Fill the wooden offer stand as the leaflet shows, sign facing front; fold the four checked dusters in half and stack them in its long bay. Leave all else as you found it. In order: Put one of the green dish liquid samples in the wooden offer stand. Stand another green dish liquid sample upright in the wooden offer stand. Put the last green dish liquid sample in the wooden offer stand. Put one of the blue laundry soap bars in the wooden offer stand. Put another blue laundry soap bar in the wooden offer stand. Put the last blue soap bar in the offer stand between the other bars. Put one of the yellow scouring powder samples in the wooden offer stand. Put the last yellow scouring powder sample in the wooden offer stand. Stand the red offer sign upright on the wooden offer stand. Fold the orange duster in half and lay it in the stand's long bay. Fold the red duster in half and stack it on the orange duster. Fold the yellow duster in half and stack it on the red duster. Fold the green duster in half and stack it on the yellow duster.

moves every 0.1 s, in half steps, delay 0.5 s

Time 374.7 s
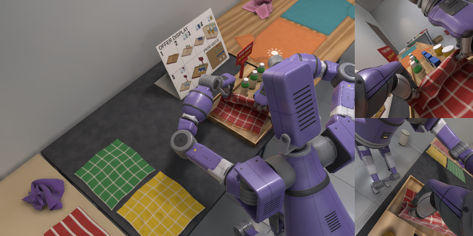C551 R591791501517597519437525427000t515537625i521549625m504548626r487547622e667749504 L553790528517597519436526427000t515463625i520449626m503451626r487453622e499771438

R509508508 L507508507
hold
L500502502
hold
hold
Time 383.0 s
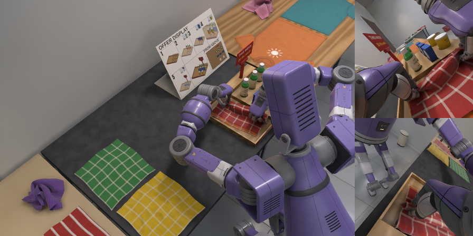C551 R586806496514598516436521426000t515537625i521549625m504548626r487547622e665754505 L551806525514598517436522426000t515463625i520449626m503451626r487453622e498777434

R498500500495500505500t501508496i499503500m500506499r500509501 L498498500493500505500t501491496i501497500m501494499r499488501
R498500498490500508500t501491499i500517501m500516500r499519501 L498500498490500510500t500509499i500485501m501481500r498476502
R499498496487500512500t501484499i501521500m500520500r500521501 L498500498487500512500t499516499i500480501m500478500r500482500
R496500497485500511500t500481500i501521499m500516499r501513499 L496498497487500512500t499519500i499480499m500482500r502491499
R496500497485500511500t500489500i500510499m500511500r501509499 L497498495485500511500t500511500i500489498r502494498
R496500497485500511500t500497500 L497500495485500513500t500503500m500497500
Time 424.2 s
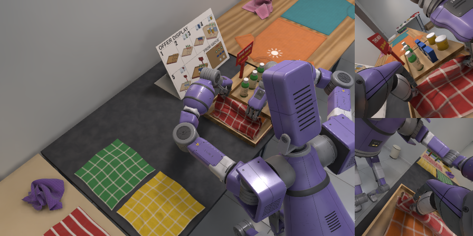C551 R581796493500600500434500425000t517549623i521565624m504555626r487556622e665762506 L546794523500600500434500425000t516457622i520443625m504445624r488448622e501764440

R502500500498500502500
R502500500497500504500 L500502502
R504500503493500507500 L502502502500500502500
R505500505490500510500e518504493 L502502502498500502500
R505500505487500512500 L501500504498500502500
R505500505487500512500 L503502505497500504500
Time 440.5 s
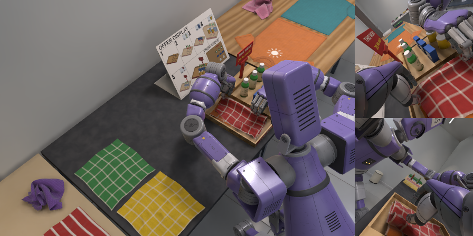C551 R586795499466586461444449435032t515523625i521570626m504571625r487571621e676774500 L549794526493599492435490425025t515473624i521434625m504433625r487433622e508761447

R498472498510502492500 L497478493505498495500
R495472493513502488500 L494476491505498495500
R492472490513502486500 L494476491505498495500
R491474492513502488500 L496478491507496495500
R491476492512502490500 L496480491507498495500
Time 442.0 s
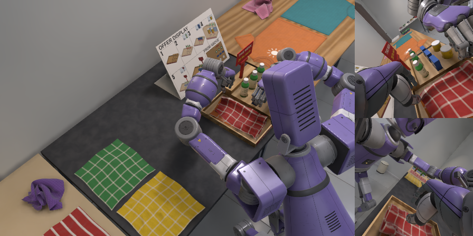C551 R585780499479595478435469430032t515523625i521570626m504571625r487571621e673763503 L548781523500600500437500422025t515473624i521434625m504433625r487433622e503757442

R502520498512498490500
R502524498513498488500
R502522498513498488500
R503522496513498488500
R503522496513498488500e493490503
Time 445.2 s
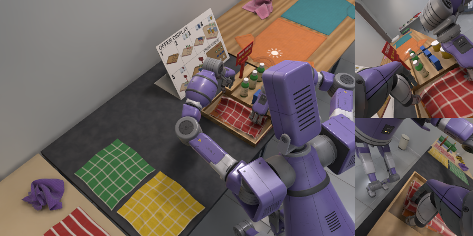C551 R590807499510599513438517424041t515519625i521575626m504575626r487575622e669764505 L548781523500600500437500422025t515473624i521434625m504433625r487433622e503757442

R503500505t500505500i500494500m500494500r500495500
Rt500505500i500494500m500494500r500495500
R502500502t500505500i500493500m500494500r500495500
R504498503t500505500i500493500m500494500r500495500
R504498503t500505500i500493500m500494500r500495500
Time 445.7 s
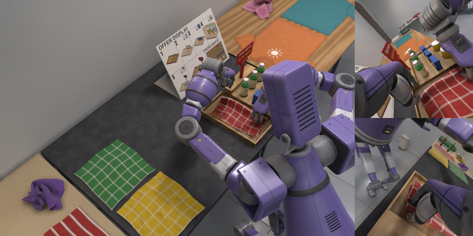C551 R590807500510599513438517424023t515527625i521565626m504566626r487567622e669764504 L548781523500600500437500422025t515473624i521434625m504433625r487433622e503757442

R501500504t499506500i500492499m500494500r500495500
R501500504t499506500i500493498m500494500r500495500e500492500
Rt500506499m500494499r500495500
R502500500t500507499m500498499r500494500
Rt502515495i499492497m500496497r500494500
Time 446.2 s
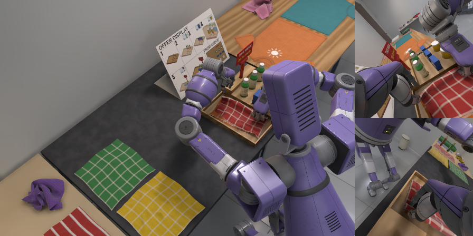C551 R591807501511599513438517424009t516533625i521557626m504557626r487560622e670764504 L548781523500600500437500422025t515473624i521434625m504433625r487433622e503757442

Rt503523492i498488495m500494497
Rt503529488i498484493m500492496
hold
Ri499484493
hold
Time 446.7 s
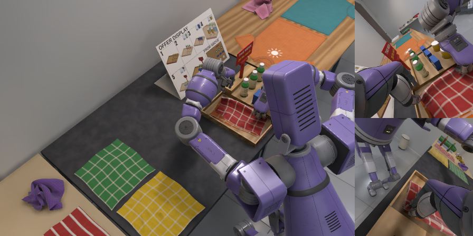C551 R591807501511599513438517424000t514536626i522550625m504550626r487551622e670763504 L548781523500600500437500422025t515473624i521434625m504433625r487433622e503757442

hold
hold
hold
Rt504526489i499484493m502494496r500501500
Rt503517493i500493497m501500498r500506500
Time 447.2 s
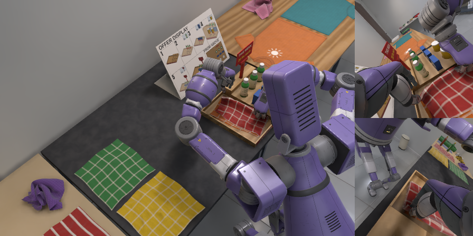C551 R591807501510599513438517424000t513538625i519550626m503549625r487547622e670763504 L548781523500600500437500422025t515473624i521434625m504433625r487433622e503757442

Rt502500498i501507500m501510500r500511500
Rt502490499i502515501m500516500r500520502
Rt502487500i500516499m500515500r500514500
Rr500509499
Rt500495500i500504499m500503500
hold
R500500500
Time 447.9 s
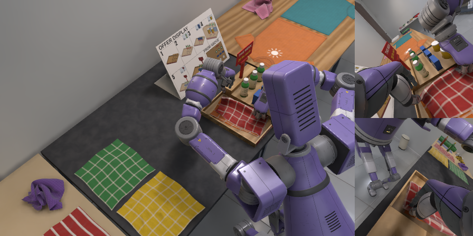C551 R591807501511599513438517424000t514539624i521554626m504555625r487555622e670763504 L548781523500600500437500422025t515473624i521434625m504433625r487433622e503757442

R498498500
R498498498t500499501
hold
R498498498
R498496498t500501500
R498494500
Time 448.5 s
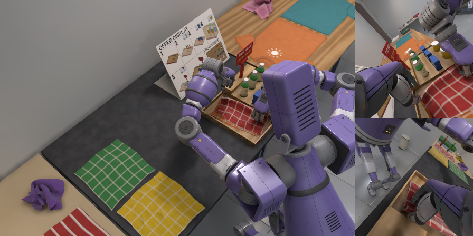C551 R591807501511599513438517424024t515528624i521567625m504567625r487567621e670763504 L548781523500600500437500422025t515473624i521434625m504433625r487433622e503757442

R498488500
R500482500
R500480498
R500480498
R498478500
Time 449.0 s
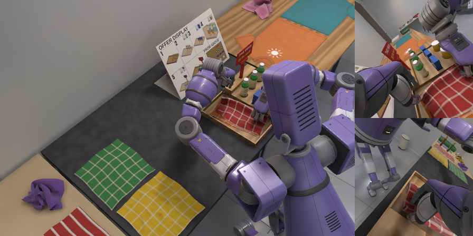C551 R591806501511599513438517424025t515527625i521567625m504567625r487567621e670763504 L548781523500600500437500422025t515473624i521434625m504433625r487433622e503757442

R496474499
R495472495498500502500
R495470493495502503500
R493468493495502505500
R491468492495502505500
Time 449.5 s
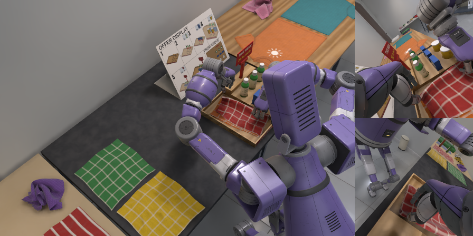C551 R591802500510599513438517424024t515527625i521567625m504567625r487567621e669761504 L548781523500600500437500422025t515473624i521434625m504433625r487433622e503757442

R490468490493502505500
R492468490493502505500e496488501
R492468490495502505500e498482500
R491472492495502503500e500490500
R493478494495502503500
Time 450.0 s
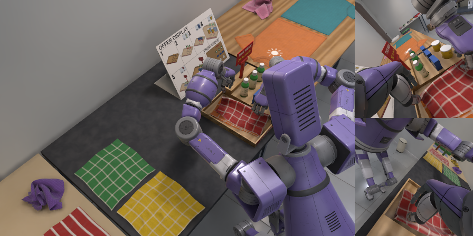C551 R589793499508599510437513424024t515527625i521567625m504567625r487567621e668759505 L548781523500600500437500422025t515473624i521434625m504433625r487433622e503757442

R497488495
hold
hold
R500500500
B499501500
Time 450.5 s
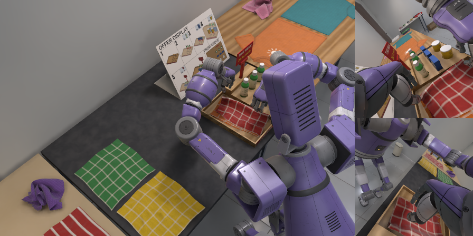C551 R587785496504600505435506425024t515527625i521567625m504567625r487567621e667756505 L548780523500600500437500422025t515473624i521434625m504433625r487433622e503757442

B498505500
B496510500
B495515500
B493519500
B491524499
B489527499
B488530499
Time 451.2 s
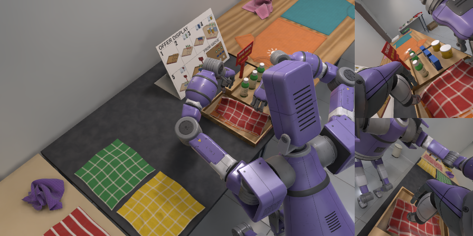C551 R586783495503600504434505425024t515527625i521567625m504567625r487567621e667756504 L548781523500600500437500422025t515473624i521434625m504433625r487433622e503757442

B487533500
B487534500
B486536500
B486537499
B486537499
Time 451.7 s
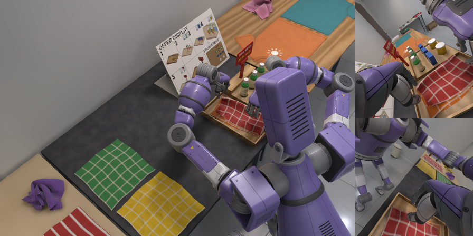C551 R579783486504600504434505425024t515527625i521567625m504567625r487567621e659756495 L540781514500600500437500422025t515473624i521434625m504433625r487433622e495757433

B486536499
B487535499
B487533500
B488531500
B490527500
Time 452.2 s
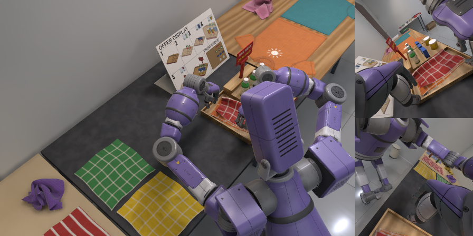C551 R567783472504600504434505425024t515527625i521567625m504567625r487567621e646756479 L529781500500600500437500422025t515473624i521434625m504433625r487433622e482757417

B491524499
B492520499
B494515500
B496510500
B498505500
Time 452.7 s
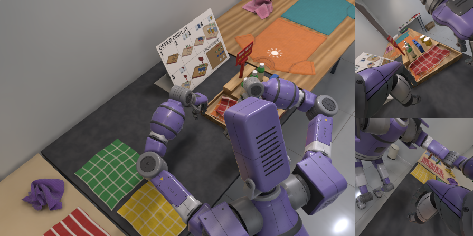C551 R554783456504600504434505425024t515527625i521567625m504567625r487567621e633756464 L515781484500600500437500423025t515473624i521434625m504433625r487433622e469757402

hold
hold
hold
hold
hold
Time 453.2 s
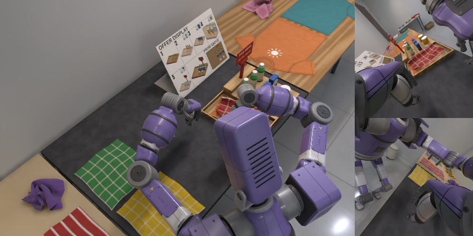C551 R546783447504600504434506425024t515527625i521567625m504567625r487567621e627756456 L508780475500600500437500423025t515473624i521434625m504433625r487433622e462757394

R493502493t500495500i500505501m500505501r500505500 L495502493t500505500i500495500m500495500r500495500
R487502483t500489500i500510501m500511501r500511500 L487504483t500510500i500489500m500490500r500489500
R476504467t500489500i500511500m500511500r500511500 L475506470t500511500i500489500m500489500r500489500
R467506454498500502500 L466508458m500493500
R455510440 L456510446500502500500i500497500
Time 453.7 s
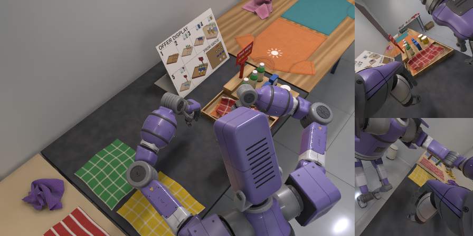C551 R546783447504600504434505425024t515527625i521567625m504567625r487567621e626756455 L508781474500600500437500423025t515473624i521434625m504433625r487433622e462757394

R451510433e457494511 L451512439
R448510428500500502500e453488511 L448514434
R447510430497500504500 L448512436498502500500
R449510430 L450514437
R447510430 L450512437e466508430
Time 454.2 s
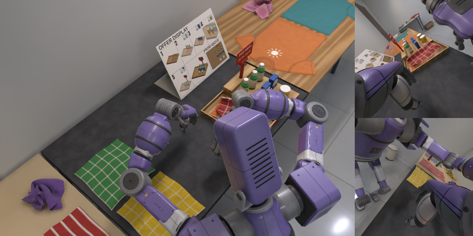C551 R540785439503600503434504425047t515516625i521578625m504578625r487578621e623756457 L502782467500600500437500423047t514484624i521422625m504422625r487422622e457759388

R447510430497500504500 L448514436e470504428
R449510428 L448512436500502500500
R449512430 L450514437
R449512430498498502500e428488493 L450516437
R452514435 L453518441
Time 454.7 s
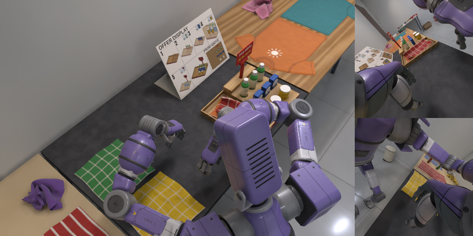C551 R525788419502600502434503425048t515516625i521579625m504578625r487579621e608754460 L488786449500600500435500424048t514485624i521422625m504422625r487421622e445764371

R455516440500500502500 L456518446
R458520444 L460520449e495500434
R462522447 L461524449e498496438
R462522447498500502500 L461526451e500498439
R462522447 L461526451500502498500e503500437
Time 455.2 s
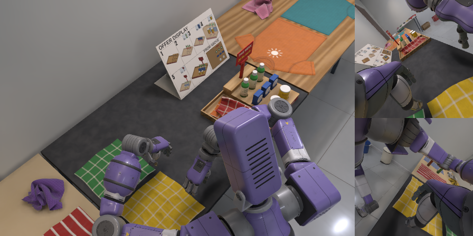C551 R512790401501600500434501425048t515516625i521579625m504579625r487579621e588752459 L475789434500600501435500424048t514485624i521422625m504422625r487421622e438766350

R463522450500500502500 L463524453e505498446
R467522454 L468524459e506494450
R473524462500500502500 L472526466
R479522471 L479526473
R485524483 L485526483
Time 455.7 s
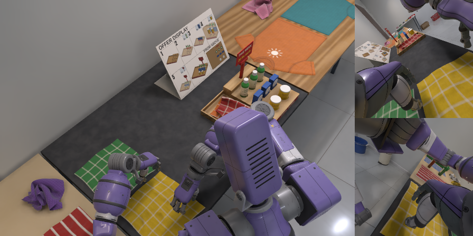C551 R501796386500600500434500425048t515516625i521579625m504579625r487579621e571751454 L464795419500600500435500424048t514485624i521422625m504422625r487421622e437767332

R492526490 L492526490
R495524495 L495524495
R496518497 L498518498
R498512498 L498514498
R498508498 L498508500
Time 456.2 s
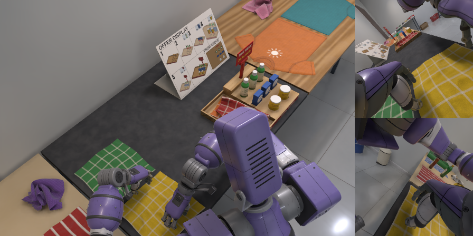C551 R492803374500600500434499424048t515516625i521579625m504579625r487579621e558752448 L455803408501600501434501425048t514485624i521422625m504422625r487421622e438766320

hold
R500502500
L500500500
hold
hold
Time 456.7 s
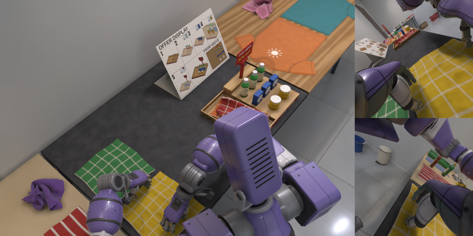C551 R491808373499600499434499425048t515516625i521579625m504579625r487579621e556756447 L454808407501600501434501425048t514485624i521422625m504422625r487421622e439766318

R500502500 L500504500
R500508500 L500508500
R500512500498500502500 L500512500
R500514500 L500516500500498498500
R502514502 L500516500
R500512502 L500512500
R500510500 L500508500
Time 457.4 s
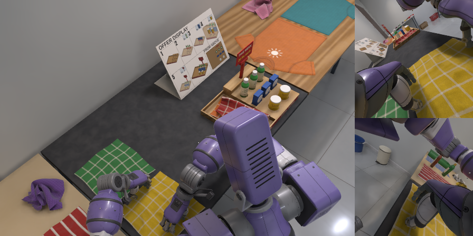C551 R491808373499600499434499425048t515516625i521579625m504579625r487579621e556756447 L454808407501600501434501425048t514485624i521422625m504422625r487421622e439766318

R500508500 L500506500
L500506500
R500506500 Lt501500500
hold
hold
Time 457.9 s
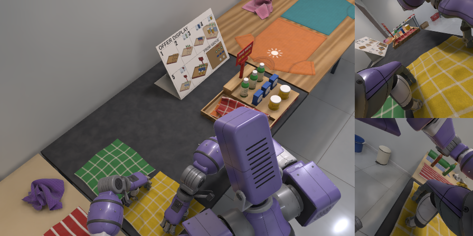C551 R491812373498600498434498425048t515516625i521579625m504579625r487579621e556759447 L454812407501600501435502424048t514485624i521422625m504422625r487421622e439767317

Rt501504500i500497500m500497500r500497500 Lt501497500i500503500m500503500r500503500
R500506500498500502500t501506500i500492500m500492500r500492500 Lt500491500i500505500m500505500r500505500
Ri500490500m500495500r500495500 Lt500490500i500505500r500505500
Ri500495500m500495500r500495500 Lt500499500i500505500m500505500r500505500
R500506500t501502500i500501500m501500500r500495500 Li500505500m500505500r500505500
Rt501511498i500497499m500497499r500494500 L502506502m500505500r500504500
Rt501503500i500498500m500498500r500499500 Lt501490499i500504499m500501499r500505500
